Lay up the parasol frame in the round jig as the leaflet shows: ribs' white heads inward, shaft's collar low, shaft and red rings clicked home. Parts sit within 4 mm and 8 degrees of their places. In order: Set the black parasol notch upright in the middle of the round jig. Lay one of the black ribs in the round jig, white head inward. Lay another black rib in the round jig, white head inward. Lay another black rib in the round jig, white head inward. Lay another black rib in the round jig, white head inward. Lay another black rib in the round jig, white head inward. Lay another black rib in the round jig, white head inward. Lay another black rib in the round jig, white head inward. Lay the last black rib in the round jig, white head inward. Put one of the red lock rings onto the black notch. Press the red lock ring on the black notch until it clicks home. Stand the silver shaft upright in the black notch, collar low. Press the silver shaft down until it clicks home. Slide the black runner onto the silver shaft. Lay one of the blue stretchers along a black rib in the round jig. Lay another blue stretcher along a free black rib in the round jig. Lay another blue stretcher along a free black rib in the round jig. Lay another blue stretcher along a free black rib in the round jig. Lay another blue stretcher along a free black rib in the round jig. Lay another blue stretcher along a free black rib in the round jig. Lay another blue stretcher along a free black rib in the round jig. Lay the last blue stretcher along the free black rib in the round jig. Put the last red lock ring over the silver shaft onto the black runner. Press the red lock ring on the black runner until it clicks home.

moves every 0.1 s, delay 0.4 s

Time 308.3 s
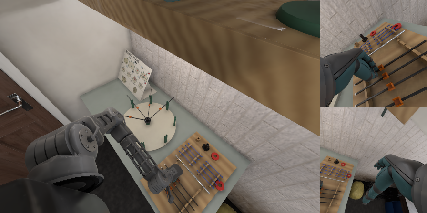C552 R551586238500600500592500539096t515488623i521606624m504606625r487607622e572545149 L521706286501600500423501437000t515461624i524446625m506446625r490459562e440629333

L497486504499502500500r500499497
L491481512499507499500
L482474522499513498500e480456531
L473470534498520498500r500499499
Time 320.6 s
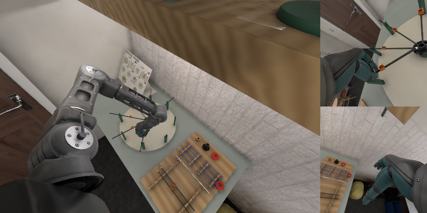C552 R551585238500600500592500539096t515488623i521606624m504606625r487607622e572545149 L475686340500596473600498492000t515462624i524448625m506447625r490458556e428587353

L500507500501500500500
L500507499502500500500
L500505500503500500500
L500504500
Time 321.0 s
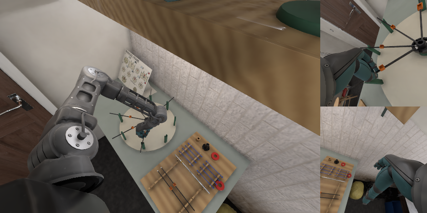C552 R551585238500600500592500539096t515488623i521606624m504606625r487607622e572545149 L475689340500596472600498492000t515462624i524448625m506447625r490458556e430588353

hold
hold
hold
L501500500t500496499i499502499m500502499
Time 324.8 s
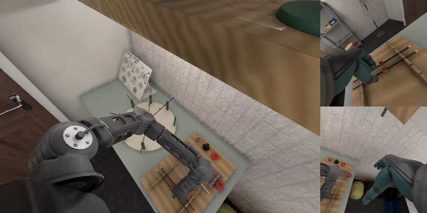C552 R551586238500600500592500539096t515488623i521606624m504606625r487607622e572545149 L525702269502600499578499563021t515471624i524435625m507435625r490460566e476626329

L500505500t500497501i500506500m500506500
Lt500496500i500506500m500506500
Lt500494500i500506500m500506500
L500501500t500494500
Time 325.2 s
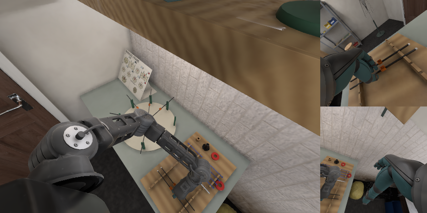C552 R551586238500600500592500539096t515488623i521606624m504606625r487607622e572545149 L525706269502600499578500563010t515467624i524442626m507442626r490460566e476627327

Lt500498499i499503499m499502499
Lt500494497i498504498m499503498r500500499
Lt501490496i498506498m499505497r500500497
Lt501489496
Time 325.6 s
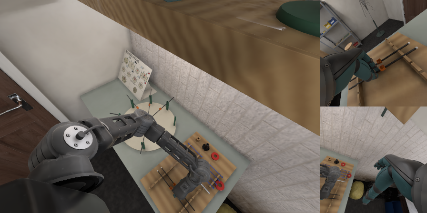C552 R551586238500600500592500539096t515488623i521606624m504606625r487607622e572545149 L525706269502600499578500563001t515463625i525447626m507448626r490460566e476627327

Li499505498r500500497
Lr500500497
hold
Lr500500497
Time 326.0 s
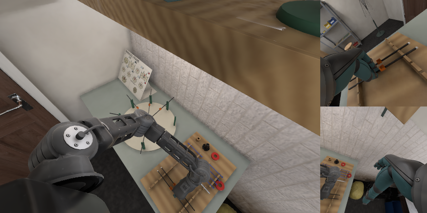C552 R551586238500600500592500539096t515488623i521606624m504606625r487607622e572545149 L524706269502600499578500563000t515463624i524448626m506448626r490460563e476627327

L501499500
L501496500t501491497r500499497
L501491501
L499488505
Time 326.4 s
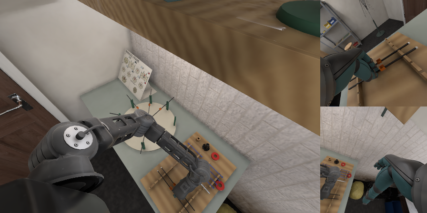C552 R551586238500600500592500539096t515488623i521606624m504606625r487607622e572545149 L525706269502600499578500563000t515462624i524448626m506448626r490460560e476627327

L497486510499500500500r500499499
L493482522498500499500
L490476535497500498500
L486473547497500497500i498506498r500499499
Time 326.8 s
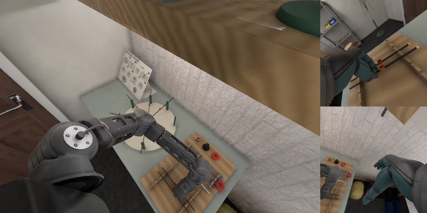C552 R551586238500600500592500539096t515488623i521606624m504606625r487607622e572545149 L525703270502600499578499563000t515463624i524448626m506448626r490459557e476626329

L484474553496500497500
L483476555496499497500
L483478557496499497500
L483480557496500497500
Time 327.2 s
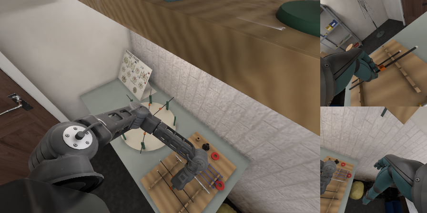C552 R551586238500600500592500539096t515488623i521606624m504606625r487607622e572545149 L521695282505600496578499563000t515463624i524448626m506448626r490458557e467620338

L483482558496500497500
L483484558496499498500
L483487559496499497500
L483491559496500497500
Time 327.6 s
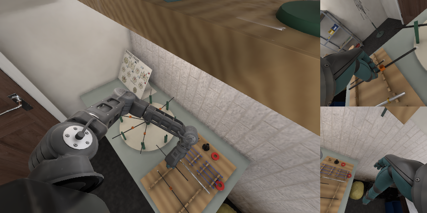C552 R551586238500600500592500539096t515488623i521606624m504606625r487607622e572545149 L515686305510599490577499563000t515463624i523448626m506448626r490457556e453608348

L483496559497500497500
L485504554497499497500
L487510546497499497500
L490513531
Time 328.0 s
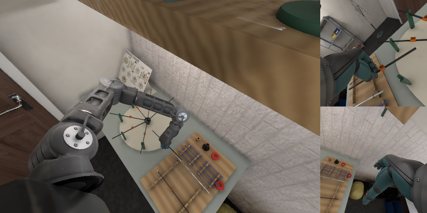C552 R551586238500600500592500539096t515488623i521606624m504606625r487607622e572545149 L508680328514598485577499564000t515463624i523448626m506448626r490457556e442598352

L494511518
L498507507
hold
hold
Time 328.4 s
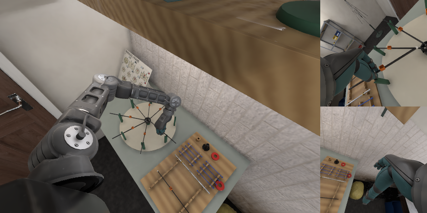C552 R551586238500600500592500539096t515488623i521606624m504606625r487607622e572545149 L503683347517597481576499565000t515463624i523448626m506448626r490457556e440596352

hold
hold
hold
hold
L499503500498500498500
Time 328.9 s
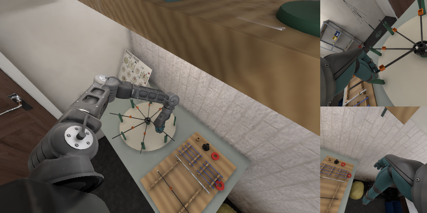C552 R551586238500600500592500539096t515488623i521606624m504606625r487607622e572545149 L503685349517597481576499564000t515463624i523448626m506448626r490457556e440597352

L498505501496500497500
L497508501
L499509500t500491497m500505497
L500510499
L500508499
L500507500501500500500
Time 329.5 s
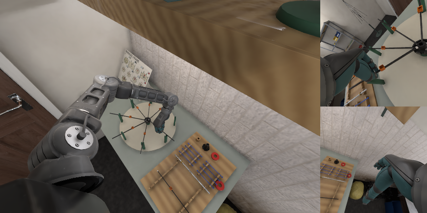C552 R551586238500600500592500539096t515488623i521606624m504606625r487607622e572545149 L502687349520596478576499565000t515463624i523448626m506448626r490457556e440598352

L500507500502500501500
L500506500502500502500
L501504500
L500501500501500501500
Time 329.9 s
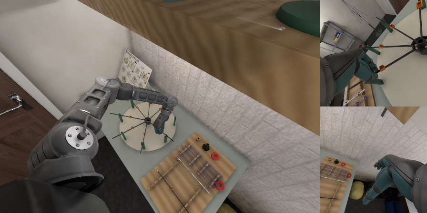C552 R551586238500600500592500539096t515488623i521606624m504606625r487607622e572545149 L502690349520596478576499564000t515463624i523448626m507448625r490457556e441599352

L500500500
hold
hold
hold
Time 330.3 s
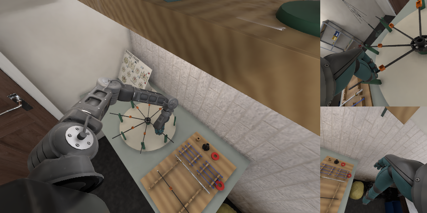C552 R551586238500600500592500539096t515488623i521606624m504606625r487607622e572545149 L502692349518596480576499564000t515463624i523448626m507448625r490457556e442600351

Lt500495499i500502499m499502499
Lt500499500i500501500m500501500
Lt500502500i500498500m500498500
Lt500504500i500496500m501496500
L500496500t500510499i500484500m500487499r500501502
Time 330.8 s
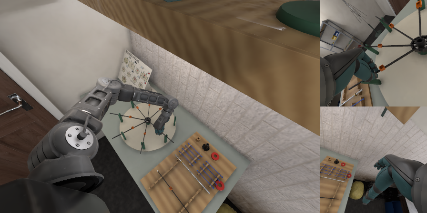C552 R551586238500600500592500539096t515488623i521606624m504606625r487607622e572545149 L502692349518596481576499564000t514463624i523448626m507448625r490457556e442600351

L500491499t500509500i500487499r500501505
L502482493t501504500i500492499m499492500r500501505
L504475484501500501500r500501506
L507474468502500502500r500501505
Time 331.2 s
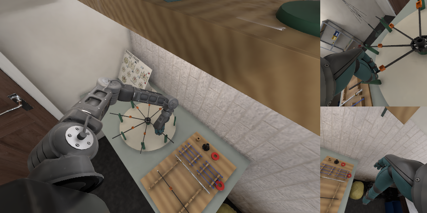C552 R551586238500600500592500539096t515488623i521606624m504606625r487607622e572545149 L502691349518596481576499564010t514468624i524443626m507443625r490457556e442600351

L510478455503500503500t500499500r500501504
L512487444504501503500
L514494440504501503500e513507499
L514502437503500504500r500500501
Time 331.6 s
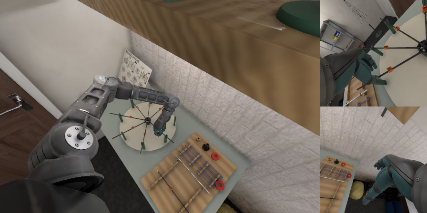C552 R551586238500600500592500539096t515488623i521606624m504606625r487607622e572545149 L503683342517597482576499565022t515472624i524435625m506435625r490459563e439596352

L514506438503500504500
L513510438504501504500
L513513438504501503500
L514516439504500503500
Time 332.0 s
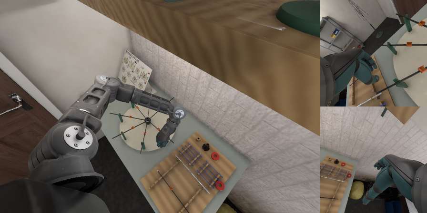C552 R551586238500600499592500539096t515488623i521606624m504606625r487607622e572545149 L508679319512598488577499564022t515471624i524435625m506435625r490460565e443599352

L513519441503500503500
L513523443503501503500
L512527445503501503500
L510530451503500502500
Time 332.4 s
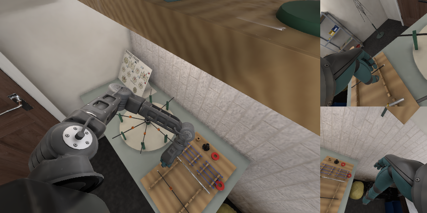C552 R551586238500600499592500539096t515488623i521606624m504606625r487607622e572545149 L513684294507599493577499564022t515471624i524435625m506435625r490459566e455610347

L508529460503500502500
L505523474
L504516485
L502508494
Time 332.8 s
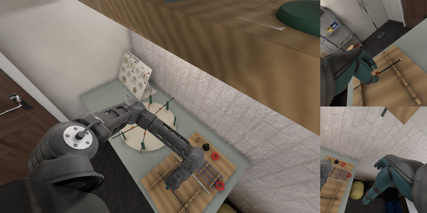C552 R551586238500600499592500539096t515488623i521606624m504606625r487607622e572545149 L518694272503600497578500563022t515471624i524435625m506435625r490459566e469622336

hold
hold
hold
hold
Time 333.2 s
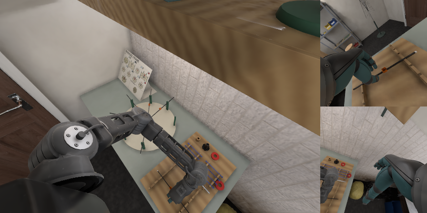C552 R551586238500600499592500539096t515488623i521606624m504606625r487607622e572545149 L519701265501600498577500563022t515471624i524435625m506435625r490459566e474627329

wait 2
L500506500t500495500i500504500m500504500
L499511500
L499513500i500504500m500504500
L500510500t500496500i500504500m500505500
Lt500496500i500504500
L500502500t500496500i500504500m500505500
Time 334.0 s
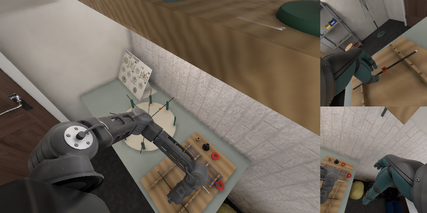C552 R551586238500600500592500539096t515488623i521606624m504606625r487607622e572545149 L519703265502600498578500563018t515469624i524437625m506437625r490459566e474627329

Lt500496500i500504500m500505500
Lt500496500i500504500m500505500
Lt500501500i500504500m500505500
Li500505500m500501500
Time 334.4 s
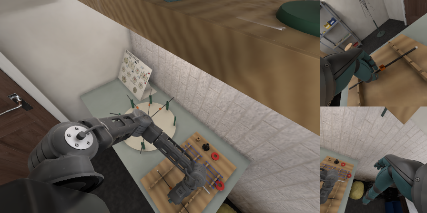C552 R551586238500600500592500539096t515488623i521606624m504606625r487607622e572545149 L519706264502600498578500563008t515464624i524442625m506442625r490459566e474628328

Lt500497499i499500500m500501499
Lt501491498i499501499m500502499r500500499
Lt501486496i499502498m500504498r500500497
Lt501488496i499504498
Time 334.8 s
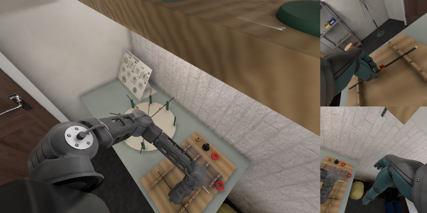C552 R551586238500600500592500539096t515488623i521606624m504606625r487607622e572545149 L519706264502600498578500563002t515464625i524446625m506447626r490459566e474628328

L500500500m499505497r500500497
L500498500t501490497r500500497
L500493500501501500500
L500489502500500500500r500500497
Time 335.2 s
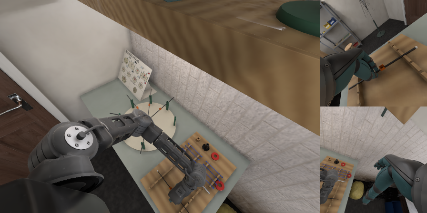C552 R551586238500600500592500539096t515488623i521606624m504606625r487607622e572545149 L519706265502600498578500563000t515461624i523446625m507446626r490459564e474628328

L500488507500499500500
L499484518499496500500r500499497
L498478532499493499500
L498473547498489498500
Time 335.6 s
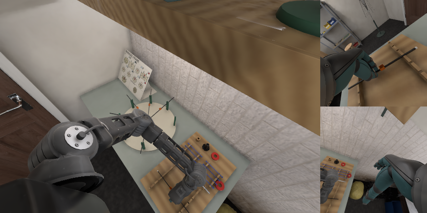C552 R551586238500600500592500539096t515488623i521606624m504606625r487607622e572545149 L519705265502600499578499563000t515461624i523446625m506446625r490459561e474627329

L497473556497487497500r500499498
L497474560497486497500
L497475561497487497500
L497476562497487497500
